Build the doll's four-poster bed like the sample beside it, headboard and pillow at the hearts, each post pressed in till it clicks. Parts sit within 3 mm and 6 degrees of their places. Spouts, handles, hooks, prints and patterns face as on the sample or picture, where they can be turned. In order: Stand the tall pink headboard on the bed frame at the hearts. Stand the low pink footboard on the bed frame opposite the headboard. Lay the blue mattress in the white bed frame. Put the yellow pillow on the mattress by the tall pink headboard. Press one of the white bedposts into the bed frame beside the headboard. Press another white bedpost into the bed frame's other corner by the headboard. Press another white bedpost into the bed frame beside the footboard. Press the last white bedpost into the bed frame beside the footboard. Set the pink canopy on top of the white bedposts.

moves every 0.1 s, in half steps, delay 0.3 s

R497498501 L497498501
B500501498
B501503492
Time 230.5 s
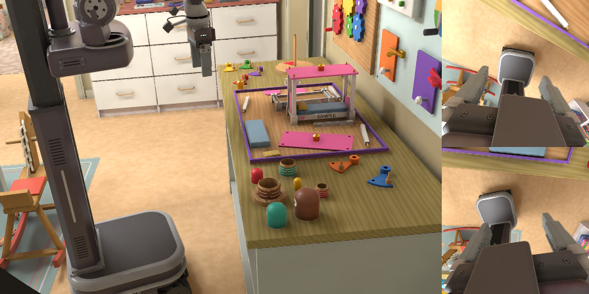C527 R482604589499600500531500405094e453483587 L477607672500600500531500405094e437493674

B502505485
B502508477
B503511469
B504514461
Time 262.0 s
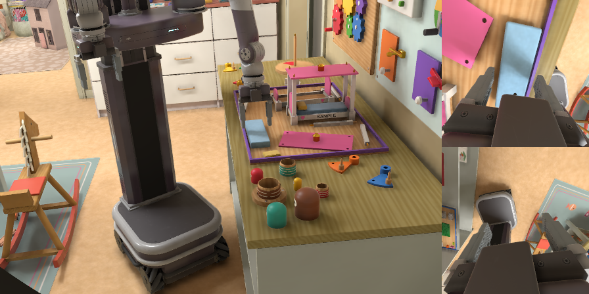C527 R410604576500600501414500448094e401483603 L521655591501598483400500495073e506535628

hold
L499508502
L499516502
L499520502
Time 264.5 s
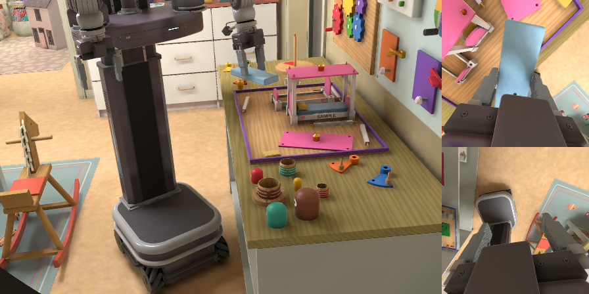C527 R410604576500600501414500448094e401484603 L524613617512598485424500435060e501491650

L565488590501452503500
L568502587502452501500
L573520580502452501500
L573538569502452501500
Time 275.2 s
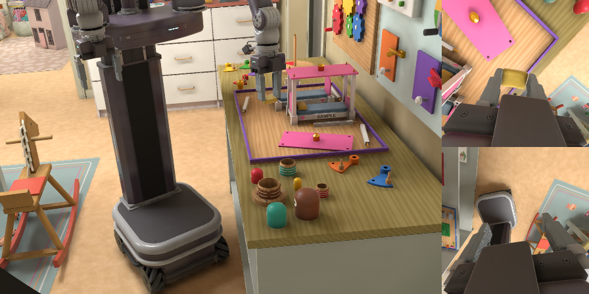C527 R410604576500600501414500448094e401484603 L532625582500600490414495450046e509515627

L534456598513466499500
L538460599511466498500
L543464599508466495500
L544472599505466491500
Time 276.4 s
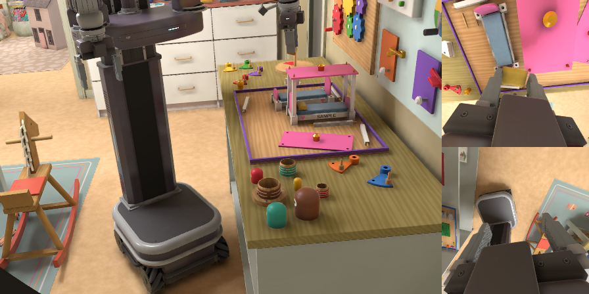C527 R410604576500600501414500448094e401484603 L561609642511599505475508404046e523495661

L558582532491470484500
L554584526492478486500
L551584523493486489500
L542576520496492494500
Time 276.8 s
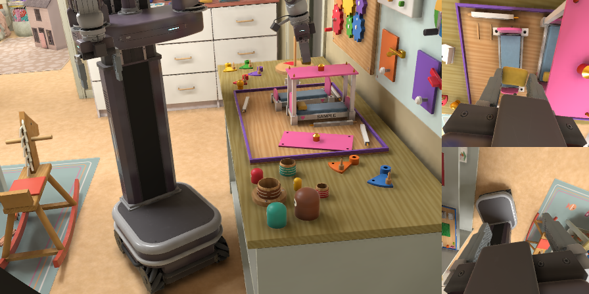C527 R410604576500600501414500448094e401484603 L575624652520598504499504400046e534508663

L527564514
L514544507
L506528502
L502512501
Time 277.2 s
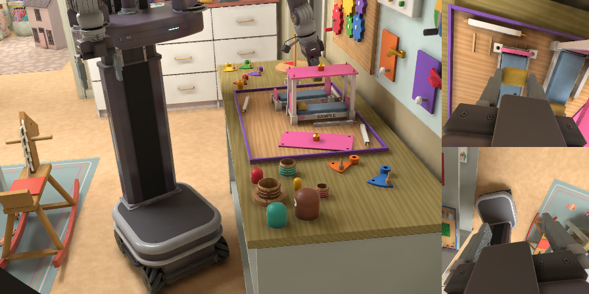C527 R410604576500600501414500448094e401484603 L584641656525597502508500400046e542524666

hold
hold
hold
L500500500
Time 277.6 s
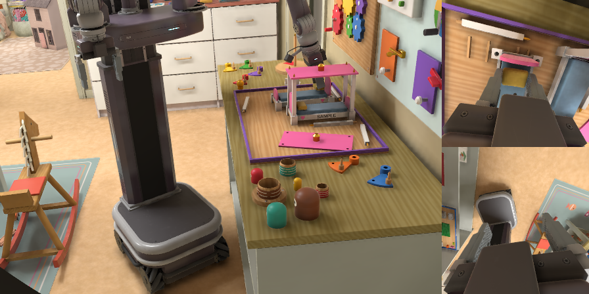C527 R410604576500600501414500448094e401484603 L585647657525597502508500400046e543528666

L502502501501500498500
L502504501
L500506500
L499506502
L499506502
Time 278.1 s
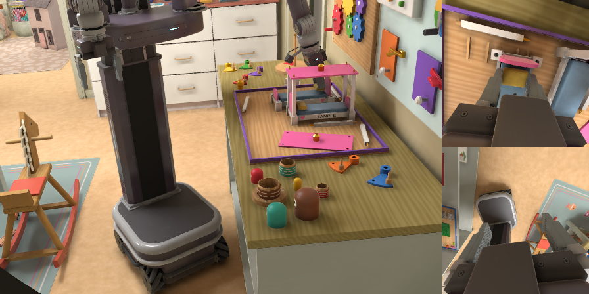C527 R410604576500600501414500448094e401484603 L586648657526597502508500400046e543529666

L497506501
L498506499
L498504499
hold
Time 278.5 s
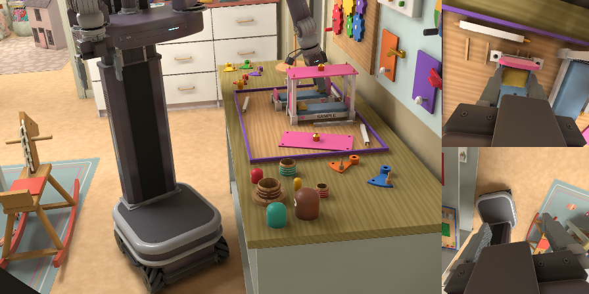C527 R410604576500600501414500448094e401484603 L586649657526597502508500400046e543531666

hold
hold
hold
L497500501500500500515
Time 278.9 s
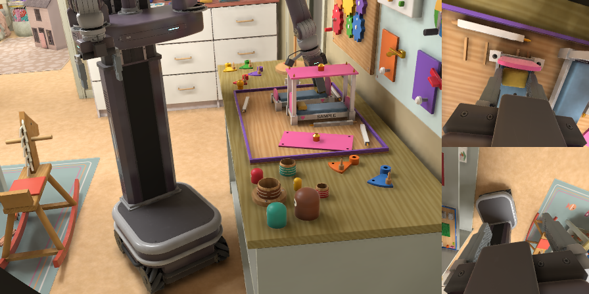C527 R410604576500600501414500448094e401484603 L586650656526597502508500400046e543532665

hold
L499498502
hold
L497492501
L498482499
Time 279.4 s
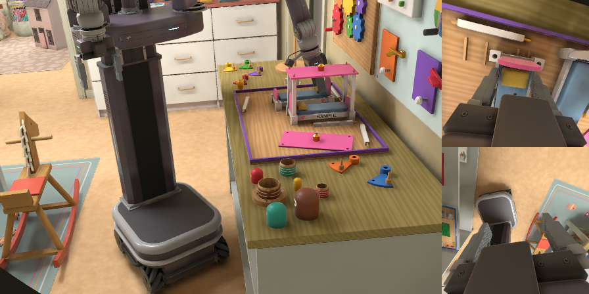C527 R410604576500600501414500448094e401484603 L586651657526597502508500400061e543532665

L494470500
L487456500497496503500
L477454500493492508464
L463466503491488514500
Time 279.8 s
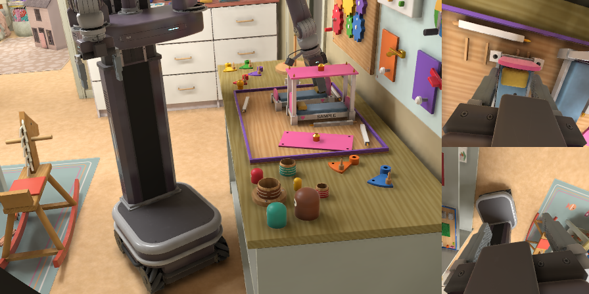C527 R410604576500600501414500448094e401484603 L586648656526597502508500400061e543529666

L452476504487484519500
L442484506483476524500
L433488507480470531500
L428488510477466534500
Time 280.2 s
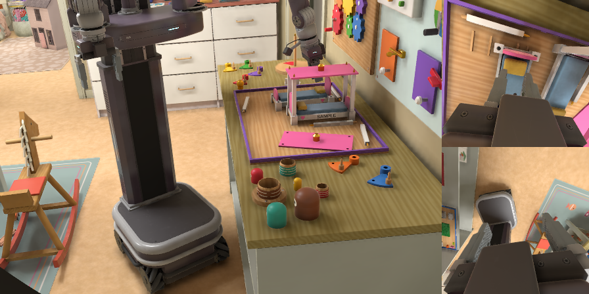C527 R410604576500600501414500448094e401484603 L581640657519598499515496401025e542519667

L426488511476462536500
L420490513475458538500
L420492515476456536500
L419494517477456534500
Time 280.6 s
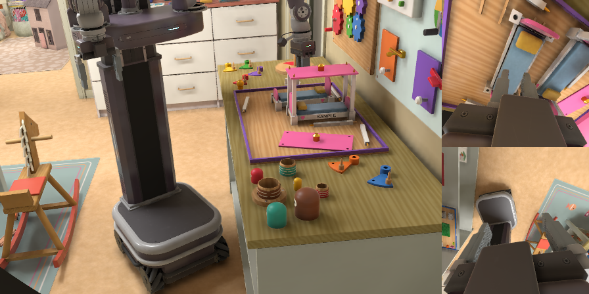C527 R410604576500600501414500448094e401484603 L567638659499599487539488409025e542516674

L419496517477454532500
L418502515476454532500
L415508511473454528500
L416516509469454525500
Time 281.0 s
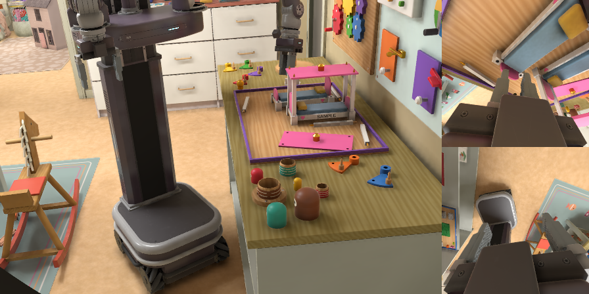C527 R410604576500600501414500448094e401484603 L551636662482593468568488428025e543516685

L419528506468456522500
L424536504466460522500
L429542502465466519500
L442546502471474515500
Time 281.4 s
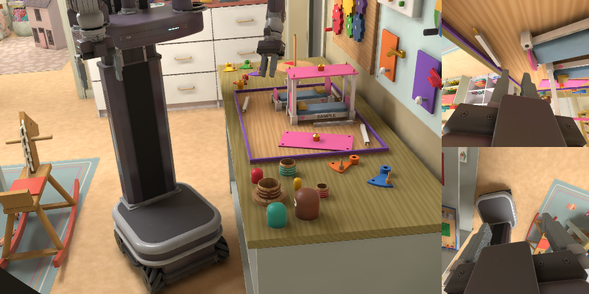C527 R410604576500600501414500448094e401484603 L536639665479581446588493454025e545522697

L457546501481484510500
L472540500490492505500
L487530500
L496518499500500500500
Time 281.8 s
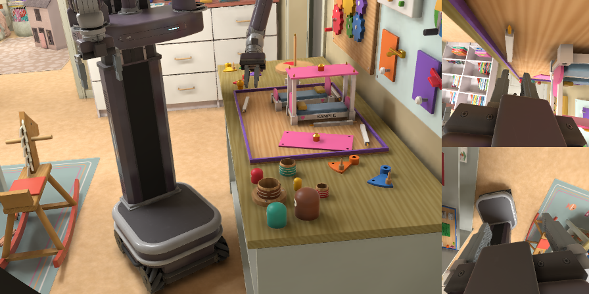C527 R410604576500600501414500448094e401484603 L521648665485563424598499479025e544543716

L500508500500500500500
hold
hold
hold
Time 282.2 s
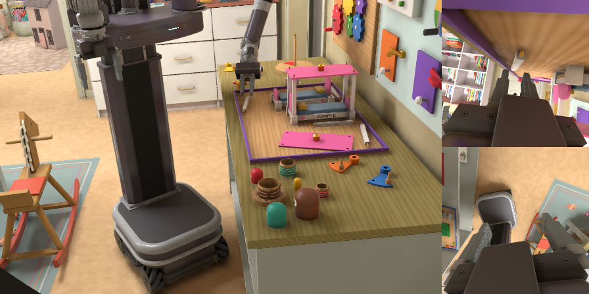C527 R410604576500600501414500448094e401484603 L518655665486559420598500483025e542554720

L498504499
L498510499
L497516501
L497518501
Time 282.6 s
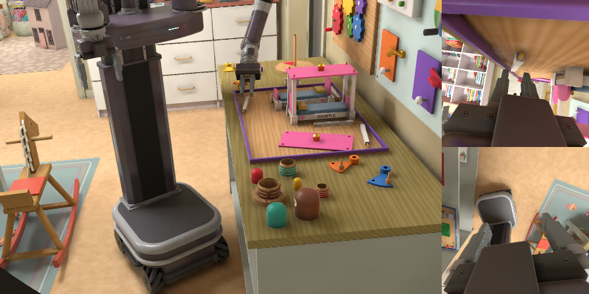C527 R410604576500600501414500448094e401484603 L518655665486559420598500483025e542554720

L498518499
L500512500500500500475
hold
L497500501
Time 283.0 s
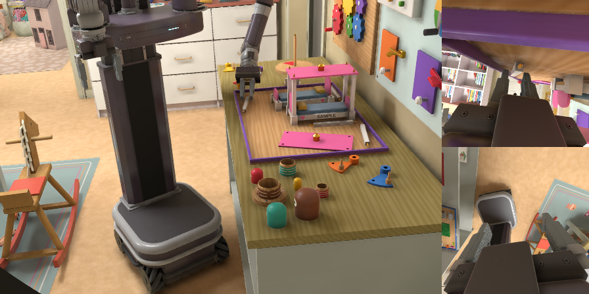C527 R410604576500600501414500448094e401484603 L518659665486558420598500483025e542558720

hold
L498498499
L500490500
L500478500
L508462496501502496500
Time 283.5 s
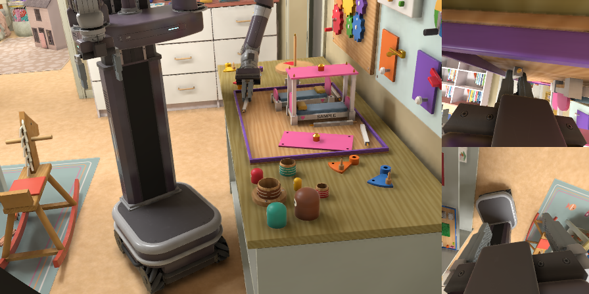C527 R410604576500600501414500448094e401484603 L518660666486558420598500483011e542559720

L518448492502508490500
L528442489501518479500
L535444487500526470500
L537446486499534463500
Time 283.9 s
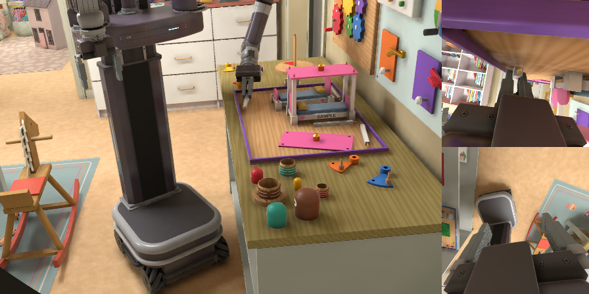C527 R410604576500600501414500448094e401484603 L519654665486560421598498481011e543551717

L537446486500538460500
L537448486501540458500
L539452487499542457500
L539454487499542457500
